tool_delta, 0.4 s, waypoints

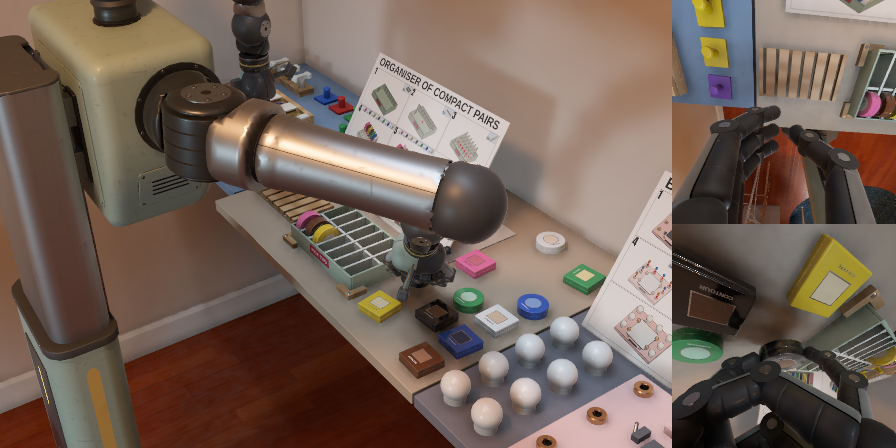R 113 970 1309, -2 84 54, -95 -18 25, 48, tips 0 -35 139, 23 -44 48, 0 31 148, -23 -45 45. L -184 853 1660, 0 100 0, 54 0 -84, 10, tips 0 15 145, 23 -13 147, 0 -13 147, -23 -13 146. Base. Camera 1020, -2 55 84, 100 3 0

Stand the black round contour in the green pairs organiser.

R471566495489511552485t500505499i500501500m500486497r500500499 L500500500500500500499t500499500i500500500m500500500r500500500 B500500500
